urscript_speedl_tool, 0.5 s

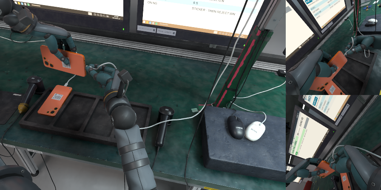R -135 360 515, -86 -6 50, 49 16 86, 0, tips 14 41 124, 16 56 126, 7 45 63, -10 43 56, -22 42 51. L -218 357 543, 17 98 -8, -68 6 -73, 3, tips 18 -47 123, 21 -68 128, 4 -62 127, -13 -58 122, -25 -51 107. Camera 1409, 5 66 75, 100 -8 0

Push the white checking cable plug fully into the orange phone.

speedl(in_tool([-0.004, 0.004, -0.001, 0.19, 0.11, -0.20]), a=5) # right
rq_move(255) # right
set_thumb([0.000, 0.000, 0.000]) # right
set_index([0.000, 0.000, 0.000]) # right
set_middle([0.000, 0.000, 0.000]) # right
set_ring([0.000, 0.000, 0.000]) # right
set_little([0.000, 0.000, 0.000]) # right
speedl(in_tool([0.000, 0.000, 0.000, 0.00, 0.00, 0.00]), a=5) # left
rq_move(255) # left
set_thumb([0.000, 0.000, 0.000]) # left
set_index([0.000, 0.000, 0.000]) # left
set_middle([0.000, 0.000, 0.000]) # left
set_ring([0.000, 0.000, 0.000]) # left
set_little([0.000, 0.000, 0.000]) # left
